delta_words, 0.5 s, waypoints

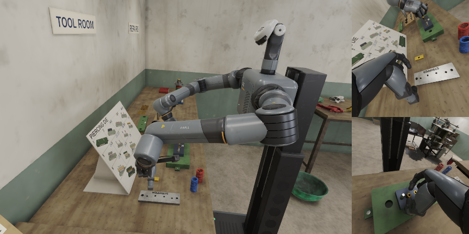R 52 564 1058, 15 96 24, 67 7 -74, 13, tips 18 24 108, 25 63 109, 6 44 66, -13 42 58. L -71 524 623, 2 100 -3, 28 -3 -96, 35, tips 17 -12 112, 27 -82 113, 6 -44 75, -13 -40 67. Base. Camera 633, 2 38 92, 100 -6 0

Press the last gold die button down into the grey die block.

R left 22 up 1 away 14 tipnear 10 ccw 1 tipleft 8 open 22t499488504i502518503m500500508r500498507 L right 0 open 1t500501501i500500500m500500500r500500500 B500500500
